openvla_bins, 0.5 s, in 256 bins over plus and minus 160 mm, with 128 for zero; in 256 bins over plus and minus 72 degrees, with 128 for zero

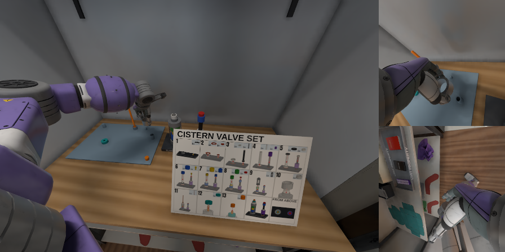R 121 588 323, -75 -30 59, 21 74 64, 96, tips 15 -12 123, 21 106 124, 4 106 125, -13 107 122. L -229 -30 678, 0 79 61, 64 47 -61, 44, tips 15 -16 124, 23 -75 125, 6 -75 125, -10 -42 56. Base. Head 35 37. Camera 1340, 0 -79 -61

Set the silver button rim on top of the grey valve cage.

128 128 128 128 128 128 255 128 128 128 128 128 128 128 128 128 128 128 128 187 89 83 128 134 132 77 128 128 128 128 128 128 128 128 128 128 128 128 128 128 128 128 128
